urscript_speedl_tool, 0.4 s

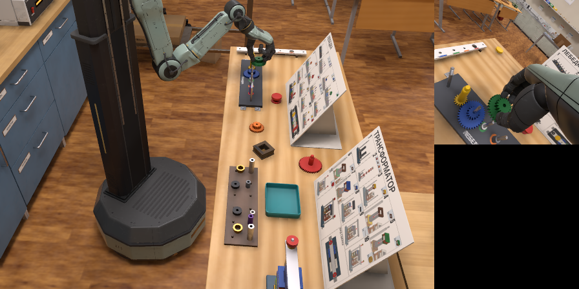R 198 927 1623, 0 100 0, 98 0 20, 30, tips 20 30 148, 31 80 150, 8 79 149, -13 51 68. Base. Camera 1053, 1 66 75, 100 -2 0

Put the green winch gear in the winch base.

speedl(in_tool([-0.008, -0.065, 0.025, 0.00, 0.00, 0.00]), a=5)
rq_move(221)
set_thumb([0.000, 0.013, -0.005])
set_index([-0.001, -0.007, -0.001])
set_middle([0.000, -0.007, -0.002])
set_ring([0.000, 0.000, 0.000])
set_base([0.000, 0.000, 0.000])
